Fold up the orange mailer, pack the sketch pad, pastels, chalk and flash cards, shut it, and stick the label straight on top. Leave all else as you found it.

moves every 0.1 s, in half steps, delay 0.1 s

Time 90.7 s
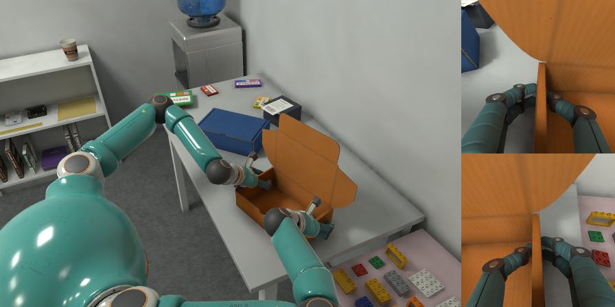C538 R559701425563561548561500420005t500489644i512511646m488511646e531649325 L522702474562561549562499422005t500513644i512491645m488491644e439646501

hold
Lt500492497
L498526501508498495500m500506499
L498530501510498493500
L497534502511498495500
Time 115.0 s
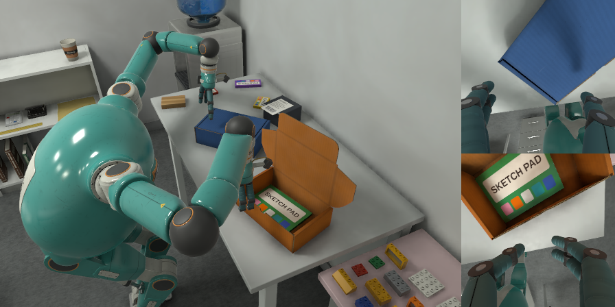C538 R501680433500600500521500402042t500470646i512529647m488529646e478630362 L471681559488599488522491403126t500577645i512424645m488424646e418633611

B501534464
B501533466
B501530467
B500528469
B500525473
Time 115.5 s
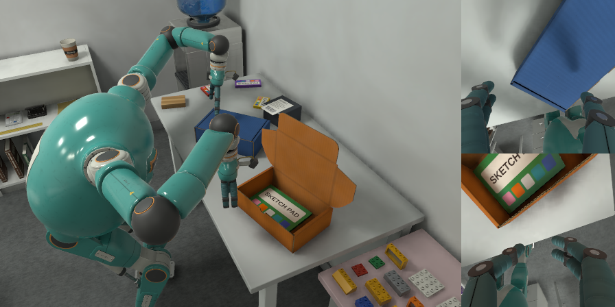C538 R491680436500600500506500400042t500470646i512529647m488529646e455630371 L480681566486599490508491401126t500577645i512424645m488424646e437633625

B500523476
B500520479
B500517482
B500514485
B500510489
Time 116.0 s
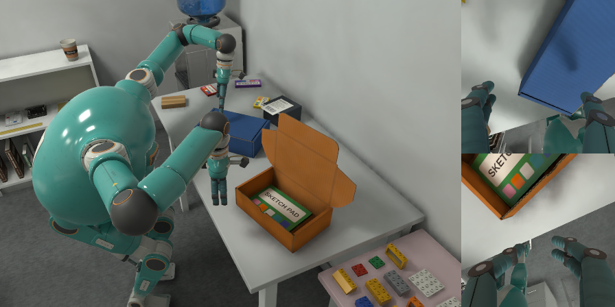C538 R486680439500600500499500400042t500470646i512529647m488529646e447630375 L485680569486599491501491400126t500577645i512424645m488424646e445633631

B500506492
B500503496
hold
hold
L514500546502500499500t500493501i500504502m500506501
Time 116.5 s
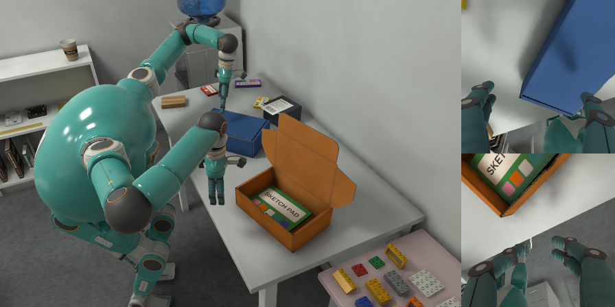C538 R485680439500600500497500400042t500470646i512529647m488529646e444630377 L486680569486599492499491400126t500577645i512424645m488424646e448633632

L525500593502498496500t500486501i500511502m500513501
L528500611504498495500i500511501
L529500610504500495500t500490500i500512500m500512500
L530500607504500495500t500493500i500511500m500511500
L528500608504498495500t500494500i500511500m500511500
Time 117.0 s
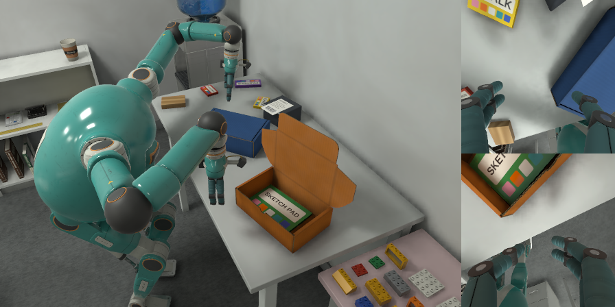C538 R485680439500600500497500400042t500470646i512529647m488529646e444630377 L493680594489599493499493400106t500562646i512438647m488440647e437633637

L528500608504498495500t500495500i500511500m500510500
L530500607506498494500t500495500i500504500m500504500
L530500607506498494500t500494500i500504500m500503500
L530500607504500495500t500503500i500502500m500502500
L530500607504500495500t500497500i500507500m500507500
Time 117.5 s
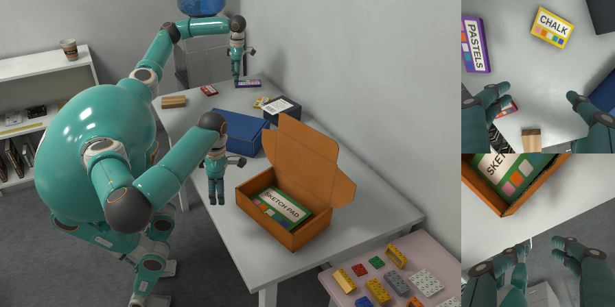C538 R485680439500600500497500400042t500470646i512529647m488529646e444630377 L501680624494600496501496400087t500554646i512449647m488450647e431634639

L530500607506498494500i500502500m500501500
L530500607506498494500t500497500m500501500
L530500607506500494500t500492500i500505500m500504500
L531498609506500494500t500498500i500499500m500498500e546504486
L530498600504498495500
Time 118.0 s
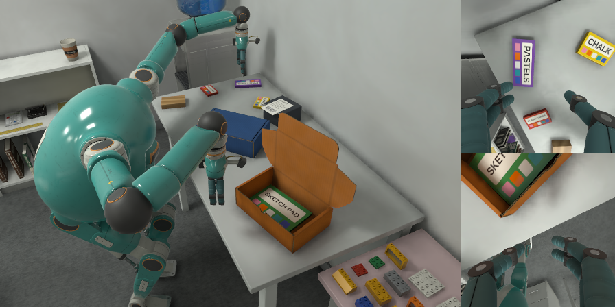C538 R485680439500600500497500400042t500470646i512529647m488529646e444630377 L509681654498600499502499400078t500549646i512454647m488454647e437636638

L520498559
hold
L503500501
hold
L502500499
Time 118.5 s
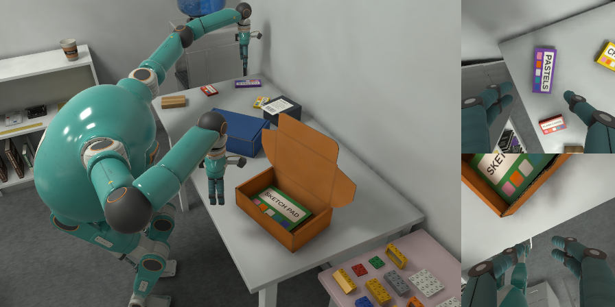C538 R485680439500600500497500400042t500470646i512529647m488529646e444630377 L512680665500600500503500400082t500550646i512451647m488451647e445636635

hold
L502498499502500499500
L499520496t500498500i500501500m500502500
L495558489500502500500t500494500i500504500m500504500
L491584487500504500500t500498500i500501500m500501500
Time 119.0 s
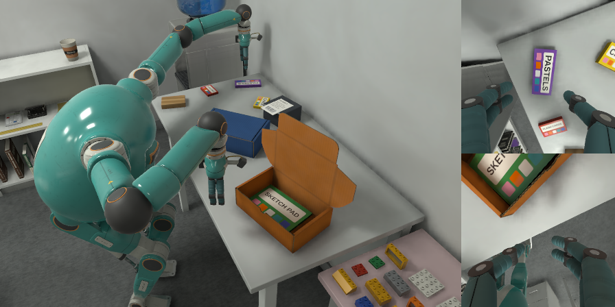C538 R485680439500600500497500400042t500470646i512529647m488529646e444630377 L512684664500600501502501400080t500549646i512452647m488452647e444637635

L493590486500504500500t500501500
L492580488t500501500i500501500m500501500
L497562495t500496500i500505500m500505500
L500544500t500501500i500500499m500501500
L500528500t500495500i500504500m500504500
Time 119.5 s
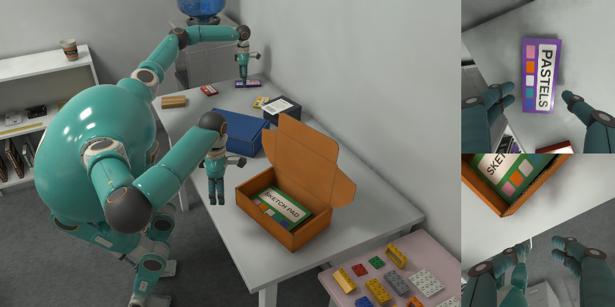C538 R485680439500600500497500400042t500470646i512529647m488529646e444630377 L510705662500600501500501400074t500546646i512455647m488455647e439640638

L500516500t500499499i500501500m500501500
Lt500496499i500504500m500504500
Lt500499500i500500499m500500499
Lt500497500i500504500m500504500
Lt500489500i500511500m500512500
Lt500488500i500512500m500512500
